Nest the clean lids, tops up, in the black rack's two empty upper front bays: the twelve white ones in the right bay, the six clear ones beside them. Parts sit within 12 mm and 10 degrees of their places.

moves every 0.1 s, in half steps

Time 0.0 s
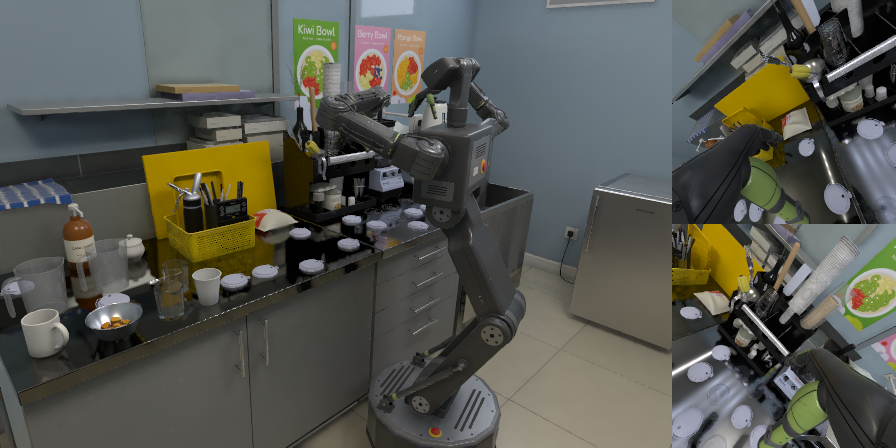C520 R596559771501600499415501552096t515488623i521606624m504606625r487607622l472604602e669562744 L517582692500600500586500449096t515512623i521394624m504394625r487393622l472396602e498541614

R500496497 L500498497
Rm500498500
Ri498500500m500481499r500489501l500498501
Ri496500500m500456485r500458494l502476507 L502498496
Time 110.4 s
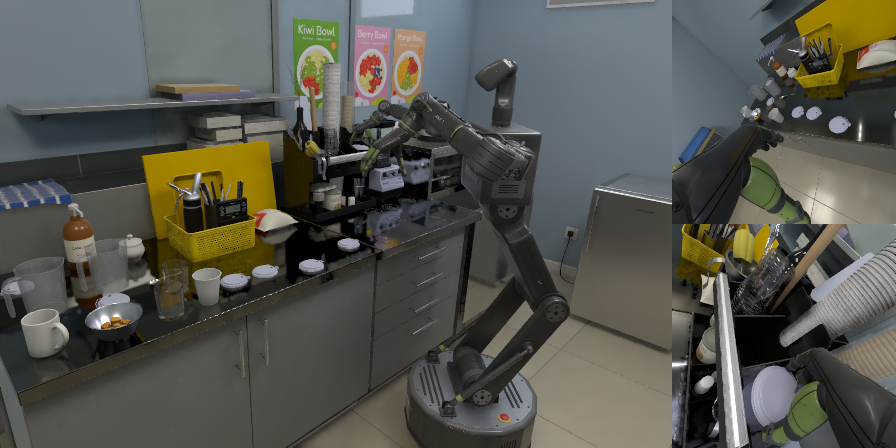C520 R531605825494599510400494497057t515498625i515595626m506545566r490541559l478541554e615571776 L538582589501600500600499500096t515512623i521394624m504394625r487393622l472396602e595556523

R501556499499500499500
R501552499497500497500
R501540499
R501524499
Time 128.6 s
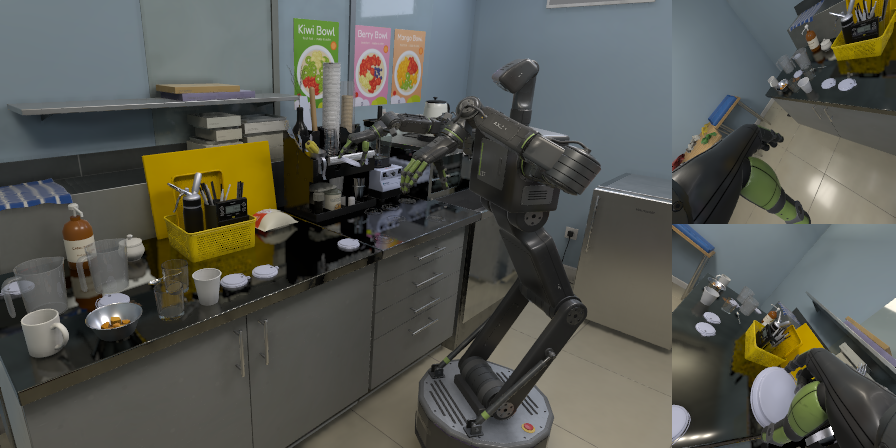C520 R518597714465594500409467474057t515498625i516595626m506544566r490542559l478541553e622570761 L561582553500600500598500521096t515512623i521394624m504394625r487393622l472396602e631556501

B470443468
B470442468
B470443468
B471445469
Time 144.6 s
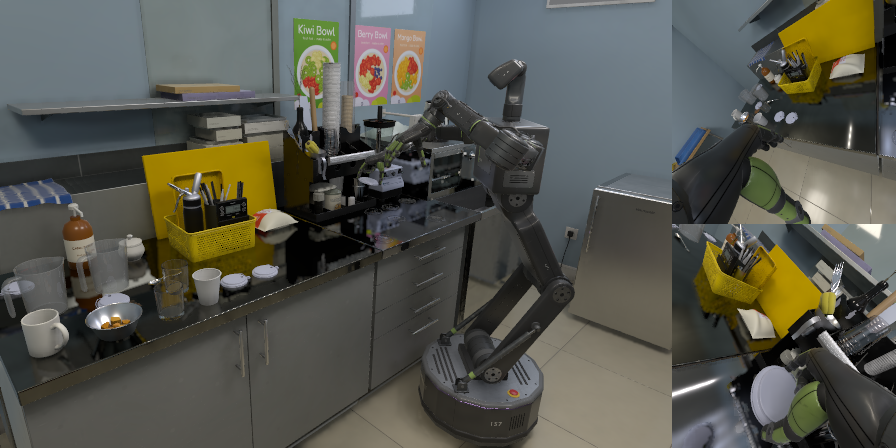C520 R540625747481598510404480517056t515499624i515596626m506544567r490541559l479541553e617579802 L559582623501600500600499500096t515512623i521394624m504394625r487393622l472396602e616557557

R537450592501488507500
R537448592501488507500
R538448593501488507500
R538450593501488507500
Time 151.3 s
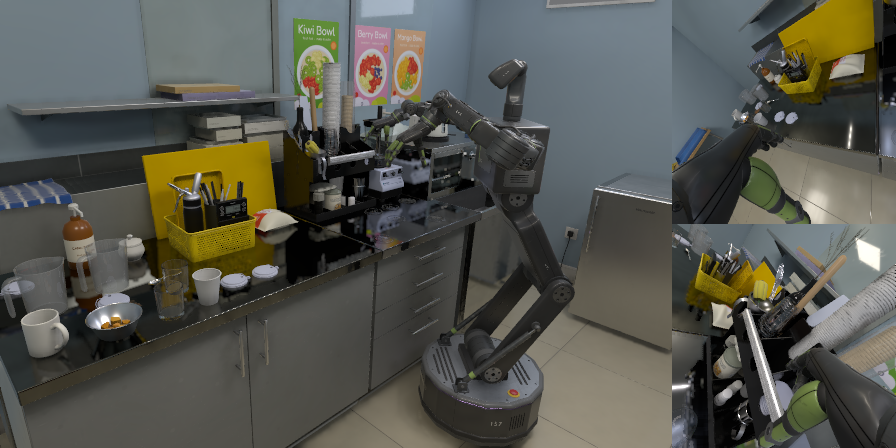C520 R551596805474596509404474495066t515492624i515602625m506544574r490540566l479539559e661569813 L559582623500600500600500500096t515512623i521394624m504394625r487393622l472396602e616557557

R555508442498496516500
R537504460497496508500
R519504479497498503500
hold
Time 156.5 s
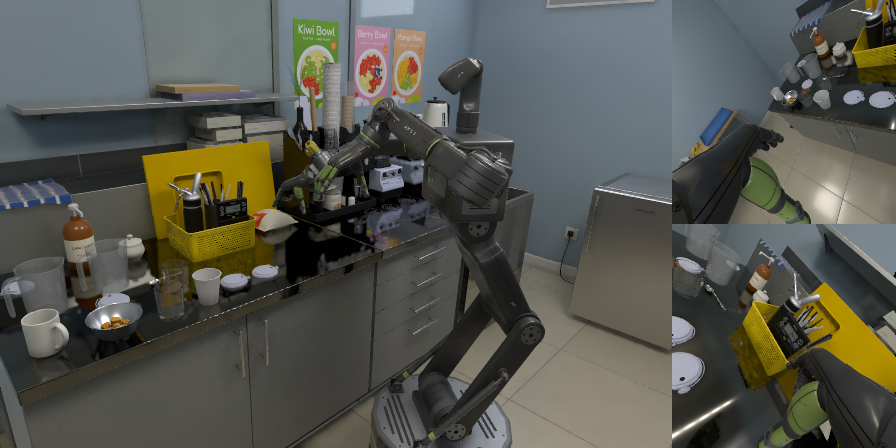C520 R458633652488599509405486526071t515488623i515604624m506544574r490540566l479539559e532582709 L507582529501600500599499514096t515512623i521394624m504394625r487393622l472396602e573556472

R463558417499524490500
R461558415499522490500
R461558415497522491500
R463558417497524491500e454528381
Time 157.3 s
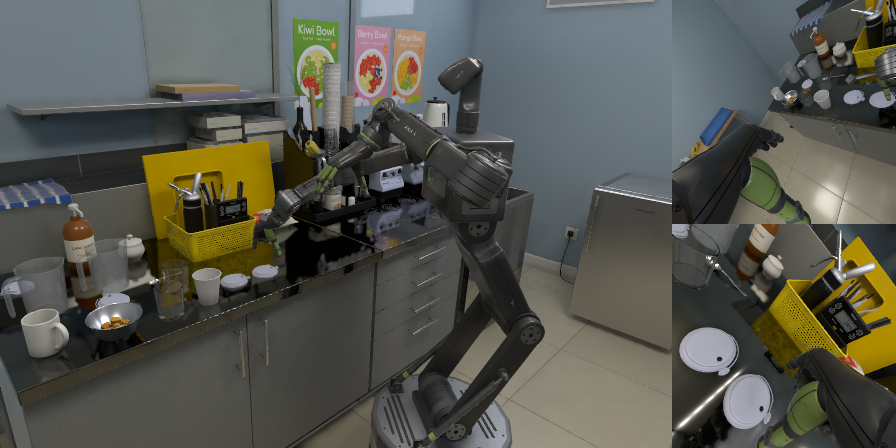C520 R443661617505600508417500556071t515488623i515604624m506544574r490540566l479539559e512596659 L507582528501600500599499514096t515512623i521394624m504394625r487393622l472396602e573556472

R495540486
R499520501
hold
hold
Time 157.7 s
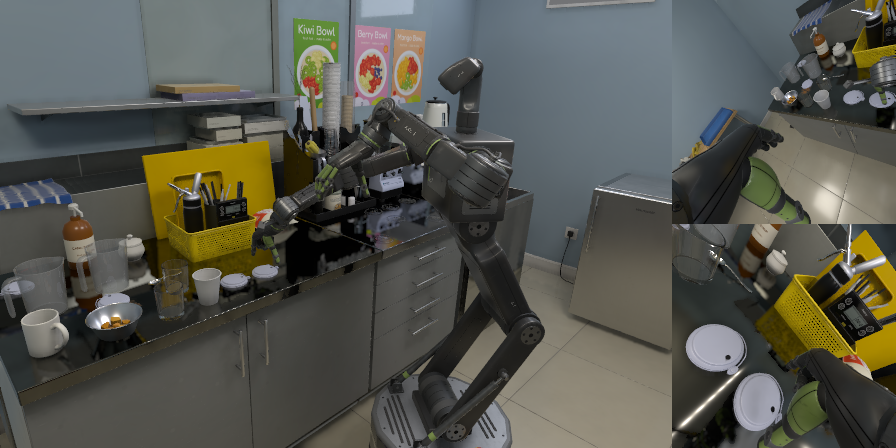C520 R442665617505600508417500556071t515488623i515604624m506544574r490540566l479539559e513599654 L507582529500600500599500514096t515512623i521394624m504394625r487393622l472396602e573556472

R503498503
hold
hold
hold
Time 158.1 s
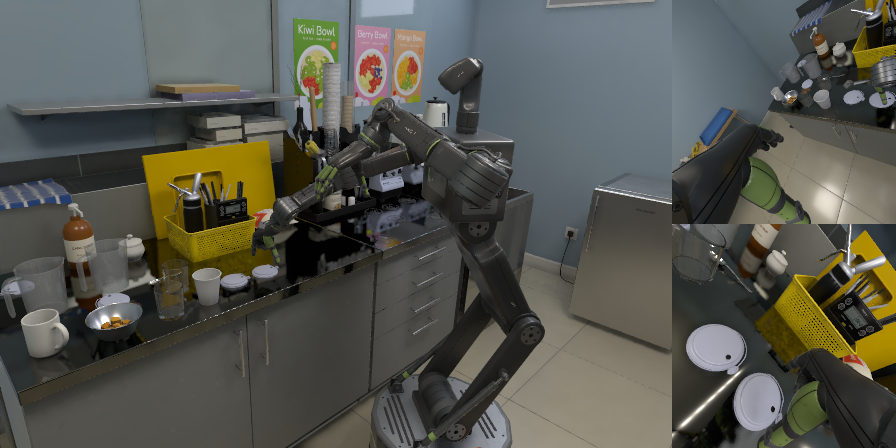C520 R442665617505600508417500556071t515488623i515604624m506544574r490540566l479539559e513599654 L507582528501600500599499514096t515512623i521394624m504394625r487393622l472396602e573556472

R501512499500498500500
R500526494500496500500
R502538493500494500500
R502540493499494501500
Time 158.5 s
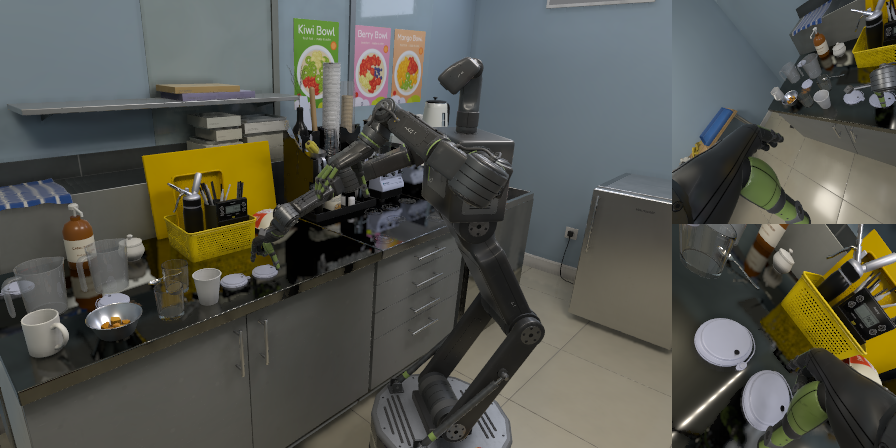C520 R442671615505600508416500554071t515488623i515604624m506544574r490540566l479539559e514601651 L507582528501600500599499514096t515512623i521394624m504394625r487393622l472396602e573556472

R503536497
R503526500
R501512501
hold
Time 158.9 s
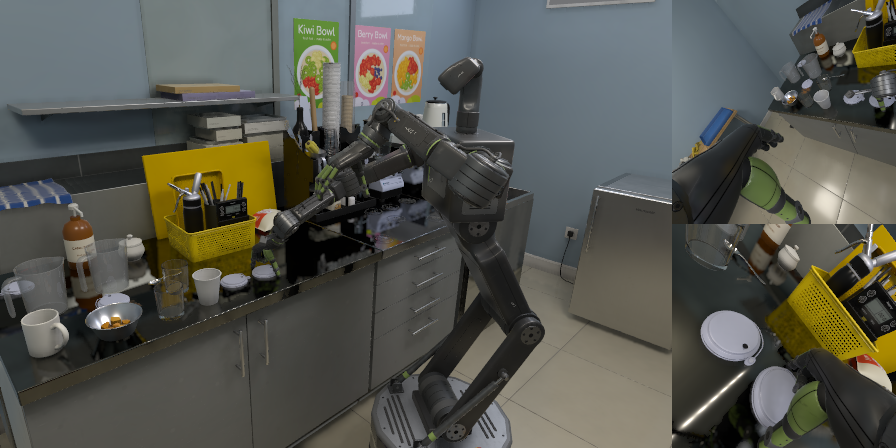C520 R442676615504600508415500553071t515488623i515604624m506544574r490540566l479539559e515604649 L507582528500600500599499514096t515512623i521394624m504394625r487393622l472396602e573556472

R503500503
Ri501502499
Ri501503499
hold
Rt500505501i500499500
R501498501t500517502i500488501
R501496501501500501500
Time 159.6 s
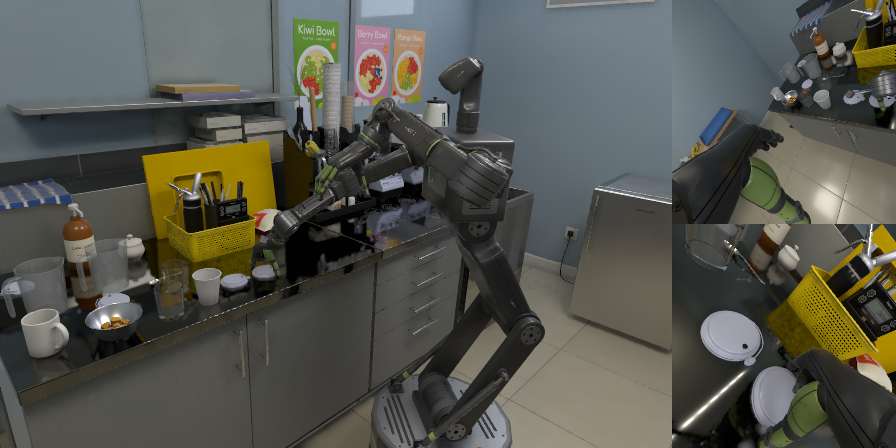C520 R442676615504600508415500553065t515492624i515601625m506544574r490540566l479539559e515604649 L507582528500600500599499514096t515512623i521394624m504394625r487393622l472396602e573556472

Rt500509501i500488500
R503500503t501501500i500500501
Rt501506501i500496501m500500498r500500499l500501499
Ri500495501m500500497r500500497l500500498
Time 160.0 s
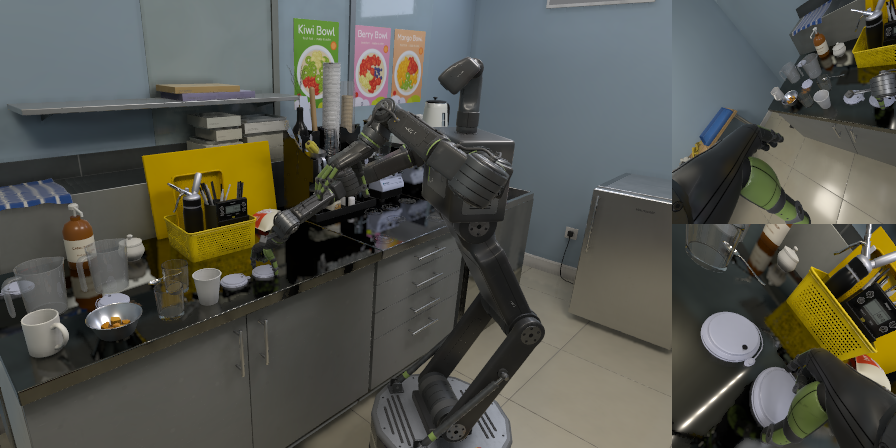C520 R442676615504600508415499553058t515497624i515596626m506544574r490540566l479539559e515604649 L507582528501600500599499514096t515512623i521394624m504394625r487393622l472396602e573556472

Rm500500497l501500497
R503490503t500507501i500495501m500500497r500500497l501500497
R503478503m500500497r500500497
R504450507t500507501m500500497l500501498e488474525
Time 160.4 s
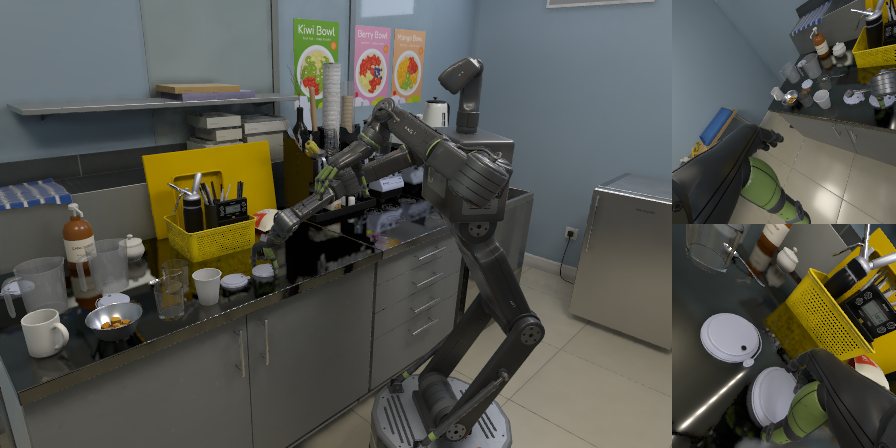C520 R442674615504600508415499553057t515498624i515595626m506544570r491540562l479539555e515603650 L507582528501600500599499514096t515512623i521394624m504394625r487393622l472396602e573556472

R507422516m500500497r499501498
R511404526500492503500
R517400539501480507500
R524404554501472510500
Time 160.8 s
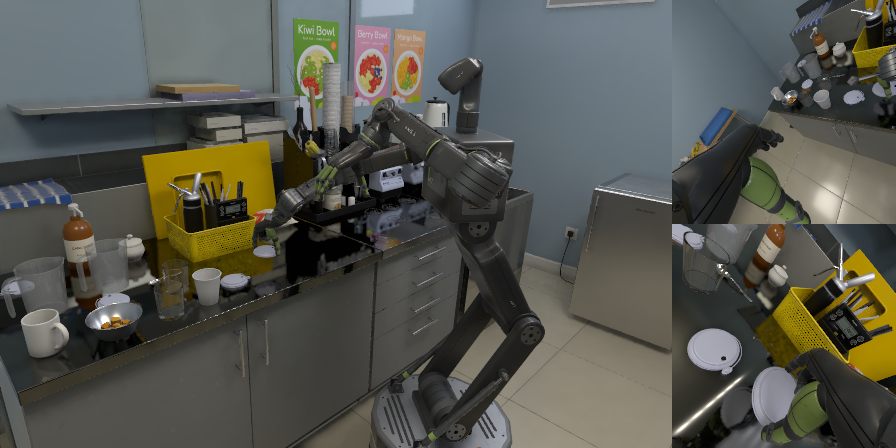C520 R444656620500600509412496547056t515498625i515596626m506544567r490541560l479540554e513595665 L507582528501600500599499514096t515512623i521394624m504394625r487393622l472396602e573556472

R526412566501468510500i501493501r500501499l500501499e518456618
R529416572501466513500
R530418573501466513500
R529418574501466513500
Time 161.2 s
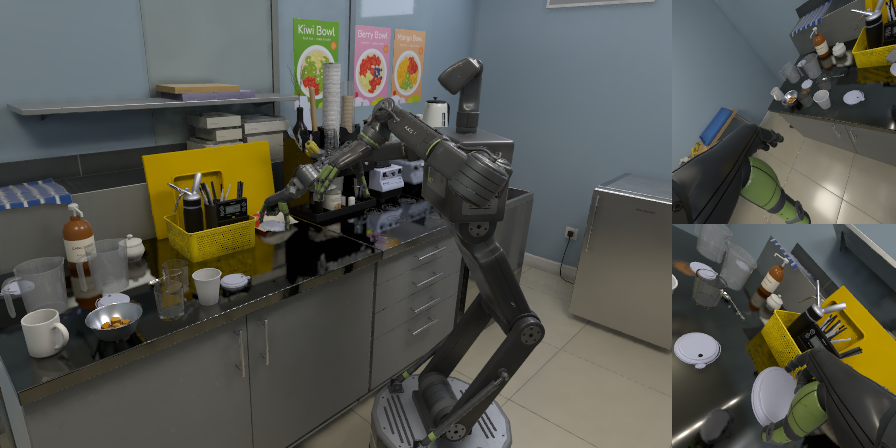C520 R449637634489599509404487524056t515498625i516595626m506544567r490541559l478541553e519586691 L507582529501600500599499514096t515512623i521394624m504394625r487393622l472396602e573557472

R529418574501466513500
R530418573503466511500
R529418572503466511500e574460584
R528420573501466513500e584460580
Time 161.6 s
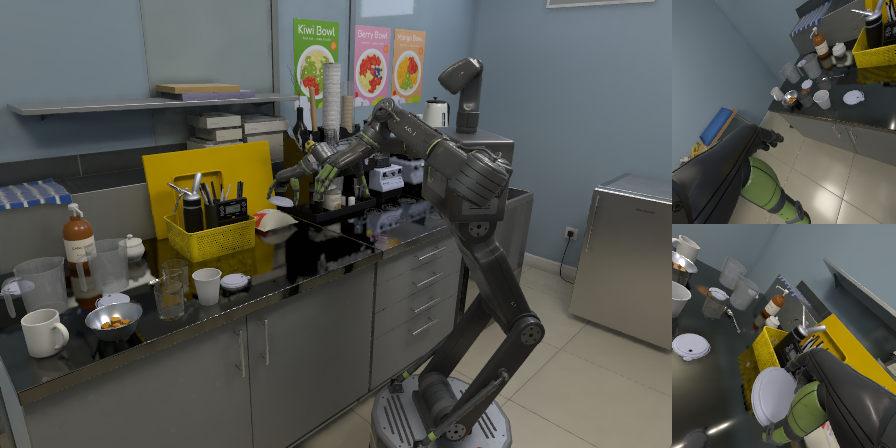C520 R455620650478597506403478498056t515498625i516595626m506544567r490541559l478541553e534578712 L507582529501600500599499514096t515512623i521394624m504394625r487393622l472396602e573556472

R529420574501466513500
R530422573501466513500
R528422570500468511500
R522436556501474510500
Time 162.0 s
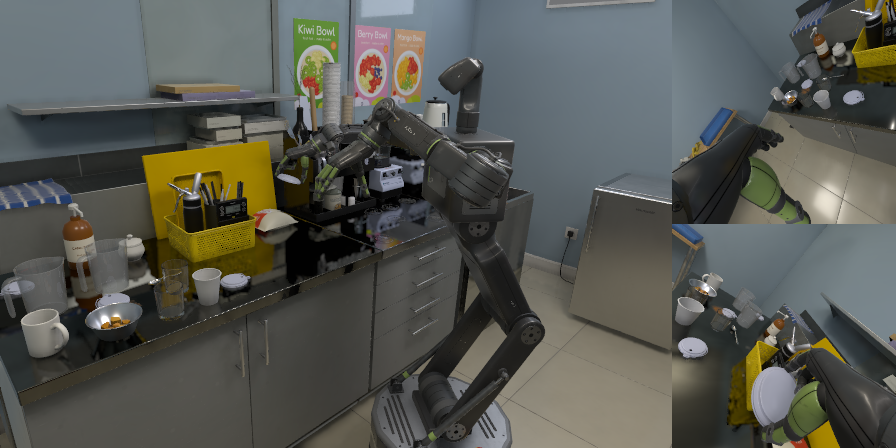C520 R460603666468595499409469475056t515498625i516595626m506544567r490541559l478541553e554572725 L507582529500600500599499514096t515512623i521394624m504394625r487393622l472396602e573557472

R514456539501482507500
R508476520501490504500
hold
hold
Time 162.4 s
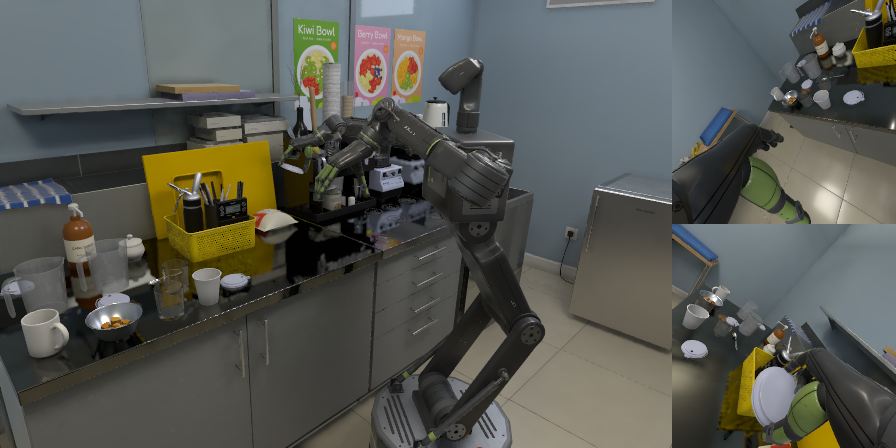C520 R462597671464593497412465466056t515498625i516595626m506544567r490541559l478541553e560571728 L507582529501600500599499514096t515512623i521394624m504394625r487393622l472396602e573557472

hold
hold
hold
R503498500
R504498502
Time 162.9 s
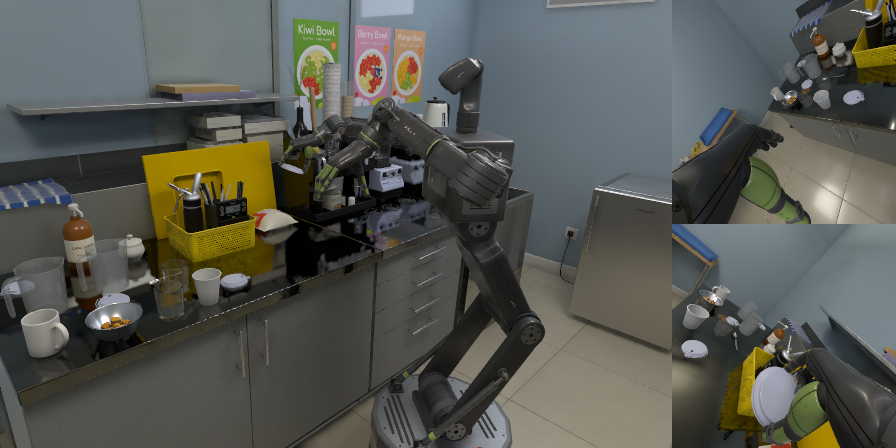C520 R462597671464593497412466466056t515498625i516595626m506544567r490541559l478541553e560571728 L507582529501600500599499514096t515512623i521394624m504394625r487393622l472396602e573557472

hold
hold
hold
Rt501506501i499494501 B498498499
B494492496
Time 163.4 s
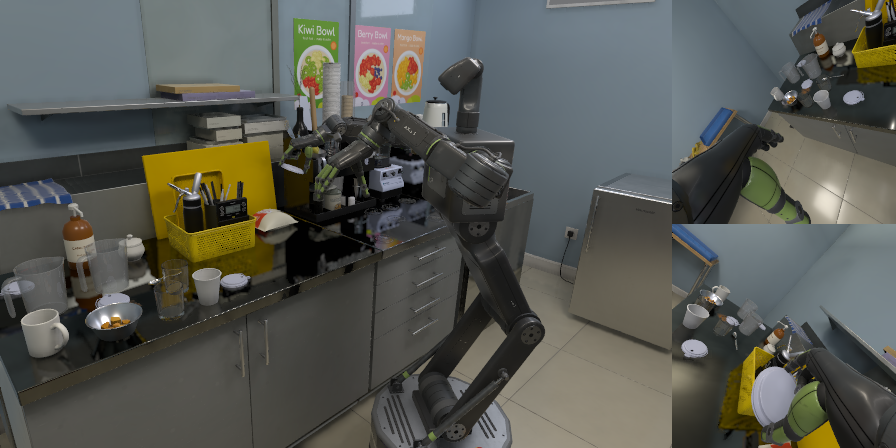C520 R462597672465593497412466467056t515498625i515595626m506544567r490541559l478541553e561571728 L507582529501600500599499514096t515512623i521394624m504394625r487393622l472396602e573557473

B488485493
B482478489
B477471486
B472465483
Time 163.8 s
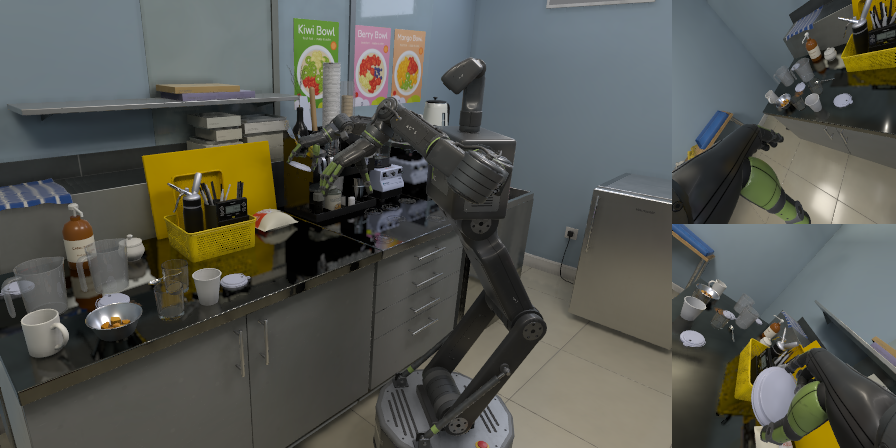C520 R470597685464593499411466469056t515498625i515595626m506544567r490541559l478541553e571571740 L510582541501600501599499511096t515512623i521394624m504394625r487393622l472396602e575556483

B467460481
R501500501499498499500 B463456478
B461452476
B459449475
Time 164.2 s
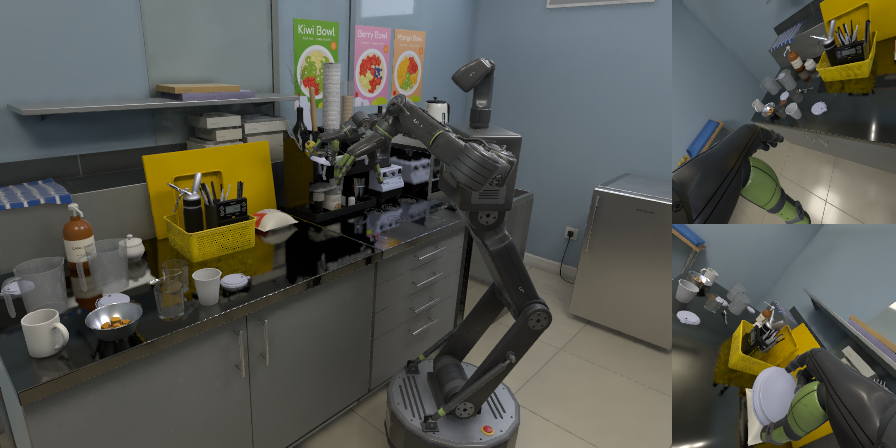C520 R489597715465594500409466474056t515498625i515595626m506544567r490541559l478541553e593571762 L520582569501600500600499505096t515512623i521394624m504394625r487393622l472396602e580556506

Rt499506500 B457447474
B455447473
B455447473
B457448474
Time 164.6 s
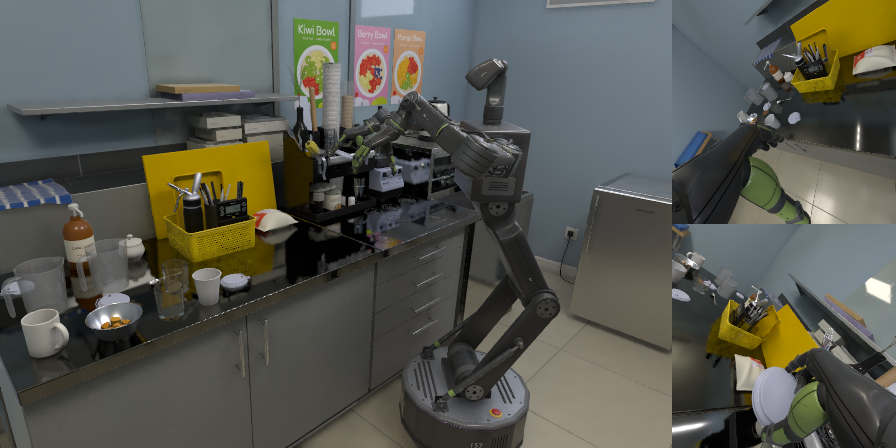C520 R515597750465594502408466482056t515498624i515595626m506544567r490541559l478541553e622571788 L534582601501600500600499497096t515512623i521394624m504394625r487393622l472396602e589557534

B459449475
B461452477
B464456479
B467461480
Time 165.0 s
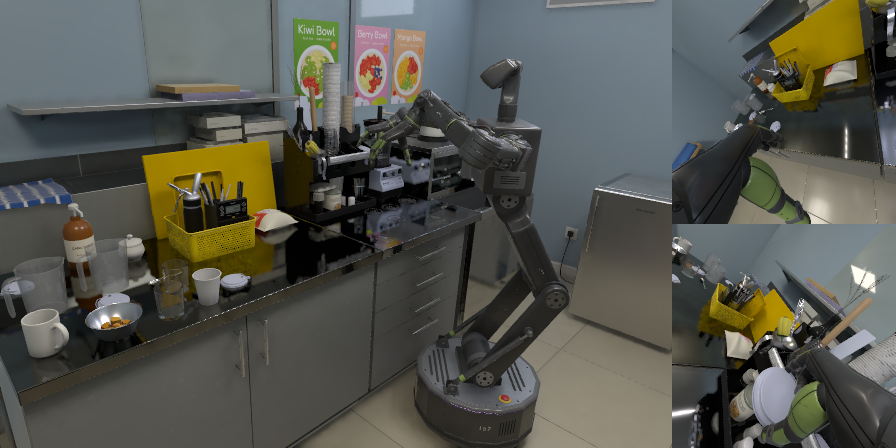C520 R541597779465594505407466489056t514498624i515595626m506544567r490541559l478541553e650571809 L549582630501600500599499490096t515512623i521394624m504394625r487393622l472396602e599557558

B472466483
B477472486
B482478489
B488485492
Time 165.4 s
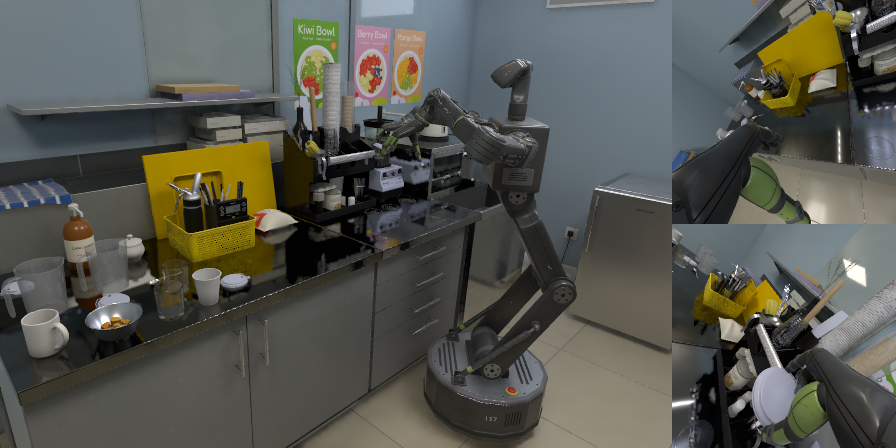C520 R558597795465594506406466493056t514498624i515595626m506544567r490541559l478541553e668571821 L559582646500600500599500485096t515512623i521394624m504394625r487393622l472396602e606557572

B494492496
hold
hold
R499498496
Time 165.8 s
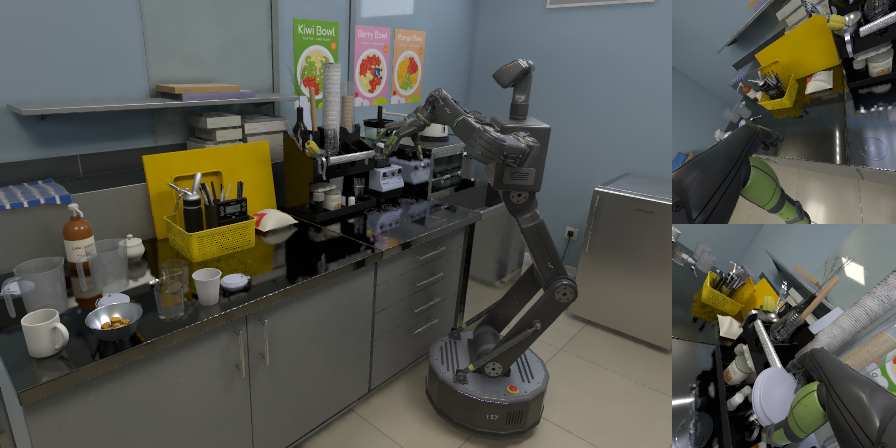C520 R560597797466594507406466493056t514498624i515595626m506544567r490541559l478541553e670571822 L560582648501600500599499485096t515512623i521394624m504394625r487393622l472396602e607557574

hold
hold
hold
hold
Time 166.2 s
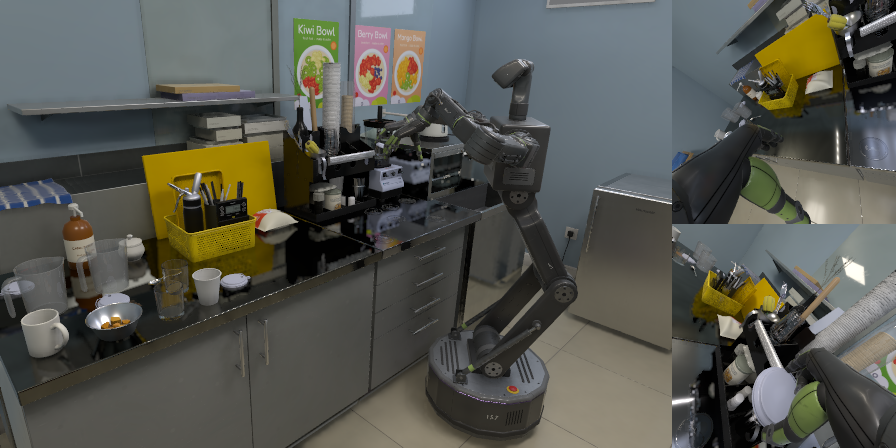C520 R560597797466594507406466493056t514498624i515595626m506544567r490541559l478541553e671571822 L560582648500600500599500485096t515512623i521394624m504394625r487393622l472396602e607557575

hold
hold
hold
R491496508500500497500
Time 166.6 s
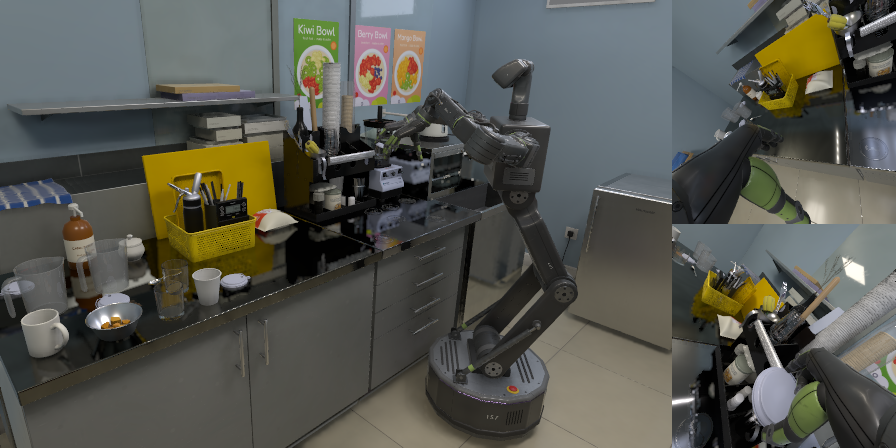C520 R560597797466594507406466493056t514498624i515595626m506544567r490541559l478541553e671571822 L560582648501600500599499485096t515512623i521394624m504394625r487393622l472396602e607557575

R478494521500502494500
R456490538502502487500
R438488556503502483500
R427488566502504482500t499506501i502494501
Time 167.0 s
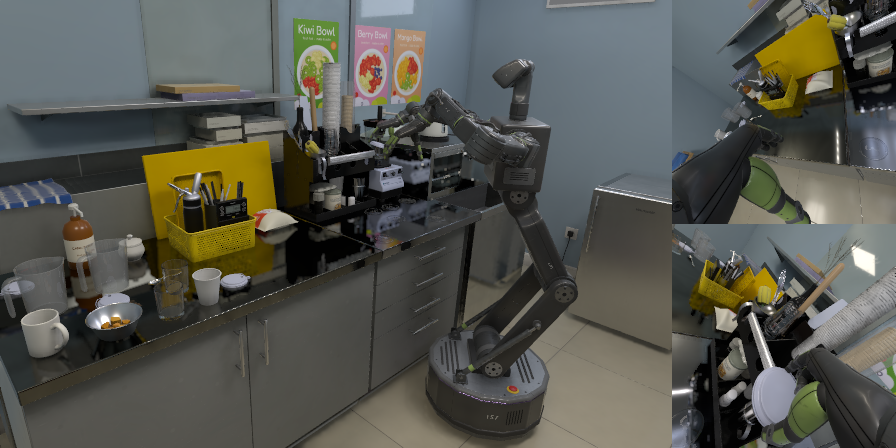C520 R551596806474596508403475494056t514498624i515595626m506544567r490541559l478541553e660570821 L560582648500600500599500485096t515512623i521394624m504394625r487393622l472396602e607557575

R426488567503504480500
R427486566503504480500
R433486560503504483500
R451490544503502489500
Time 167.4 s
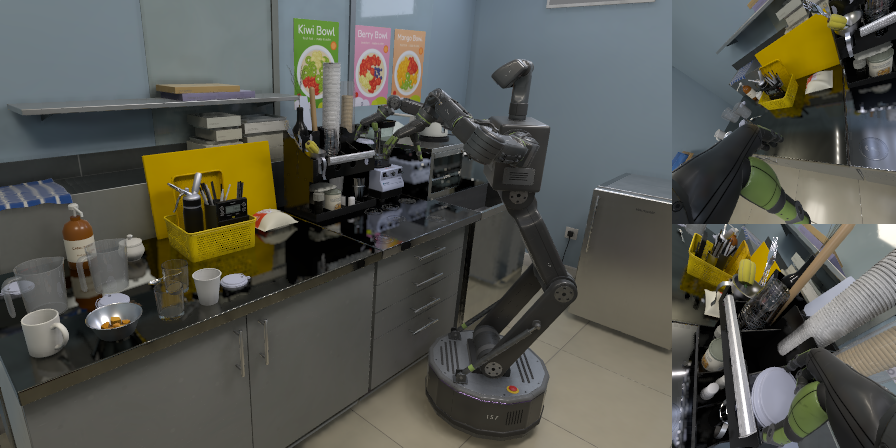C520 R535594820489599510401489497056t513498624i516595626m506544567r490541559l478541553e638568814 L560582648501600500599499485096t515512623i521394624m504394625r487393622l472396602e607557575

R471492527503502492500
R488494514t501507501i499495500
hold
hold
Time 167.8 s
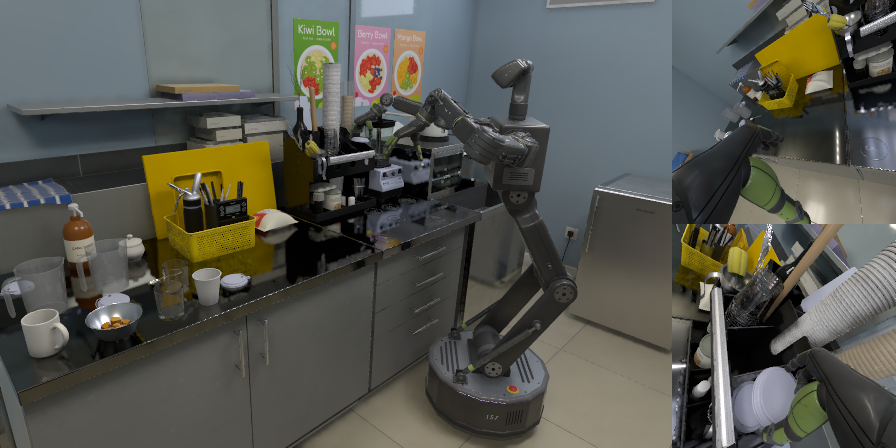C520 R531594824493599511400493497056t514498624i516595625m506544567r490541559l478541553e631566809 L560582648501600500599499485096t515512623i521394624m504394625r487393622l472396602e607556574

hold
R503506500 L501498499
R503514500
R503524500e500502503
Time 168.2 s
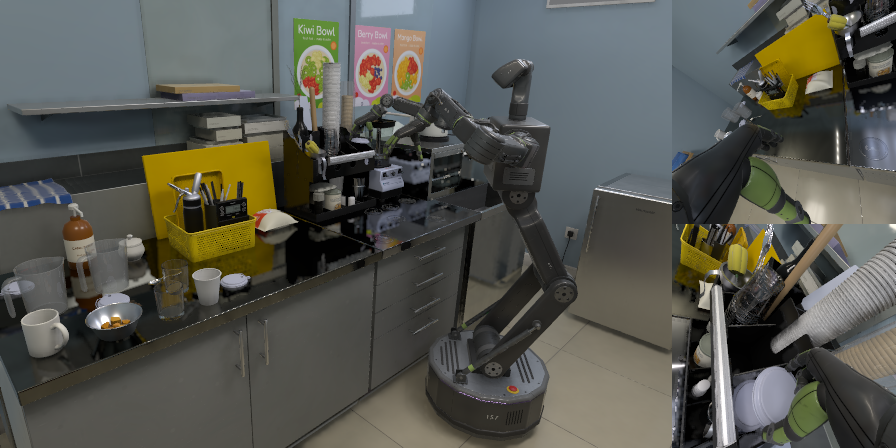C520 R531596824493599511400493497056t514499624i515596625m506544567r490541559l478541553e631567810 L560582648501600500599499485096t515512623i521394624m504394625r487393622l472396602e607556574

R503528500t502506501i500493501e500506503
R501534499500500500500
R501542499499500499500
R501548499497500497500
